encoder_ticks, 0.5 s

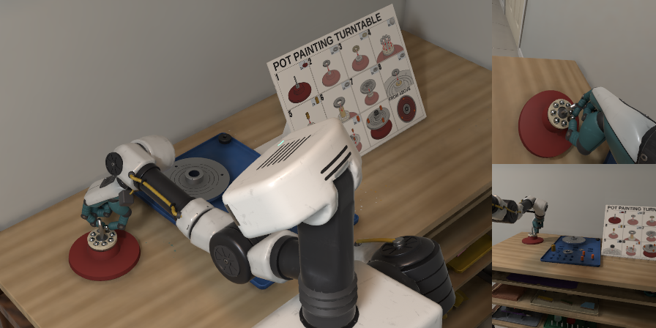R joints 68 -4 38 18 -67 -35, 735 -130 793, 0 0 -100, 82 57 0, 1, tips 18 34 106, 19 56 108, 7 44 65, -10 42 59, -21 41 53. Torso joints 245. Base. Camera -365 501 1930, 58 -54 -62, -68 -73 0
2820,2006,2481,2257,1283,1654,1,18,34,106,19,56,108,7,44,65,-10,42,59,-21,41,53,245,0,0,2048

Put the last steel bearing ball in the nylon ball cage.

2819,2006,2480,2257,1283,1654,7,18,29,108,17,61,108,7,44,66,-10,41,58,-21,41,53,245,0,0,2048
